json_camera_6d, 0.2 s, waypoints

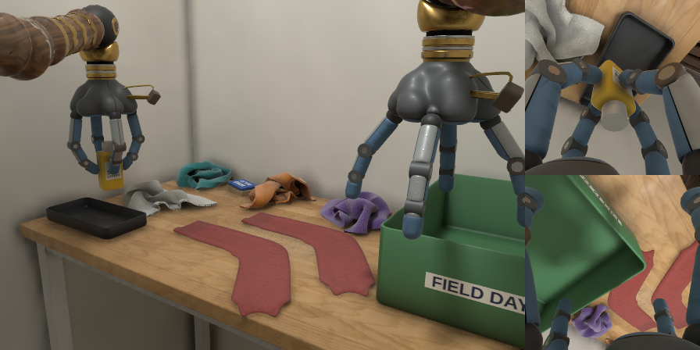R 227 33 589, 0 97 25, -85 -13 50, 195, tips 0 -110 179, 109 0 179, 0 109 179, -109 0 179. L -330 -23 948, 0 97 25, 63 19 -76, 27, tips 0 25 178, 32 0 178, 0 -21 178, -31 0 178. Base. Camera 339, 0 -97 -25
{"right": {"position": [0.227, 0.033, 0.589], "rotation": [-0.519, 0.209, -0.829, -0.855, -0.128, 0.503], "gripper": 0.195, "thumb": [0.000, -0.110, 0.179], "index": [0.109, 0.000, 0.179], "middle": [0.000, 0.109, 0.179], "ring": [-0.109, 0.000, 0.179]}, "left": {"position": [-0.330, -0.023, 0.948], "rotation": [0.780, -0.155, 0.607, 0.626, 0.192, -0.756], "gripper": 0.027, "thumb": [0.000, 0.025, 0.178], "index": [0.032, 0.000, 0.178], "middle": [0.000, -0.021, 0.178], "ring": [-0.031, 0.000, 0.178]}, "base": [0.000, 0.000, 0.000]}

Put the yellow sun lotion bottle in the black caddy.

{"right": {"position": [0.227, 0.033, 0.589], "rotation": [-0.519, 0.210, -0.829, -0.855, -0.127, 0.503], "gripper": 0.195, "thumb": [0.000, -0.110, 0.179], "index": [0.109, 0.000, 0.179], "middle": [0.000, 0.109, 0.179], "ring": [-0.109, 0.000, 0.179]}, "left": {"position": [-0.339, -0.023, 0.951], "rotation": [0.781, -0.154, 0.606, 0.625, 0.193, -0.756], "gripper": 0.012, "thumb": [0.000, 0.014, 0.173], "index": [0.015, 0.002, 0.171], "middle": [0.000, -0.006, 0.170], "ring": [-0.015, 0.002, 0.171]}, "base": [0.000, 0.000, 0.000]}
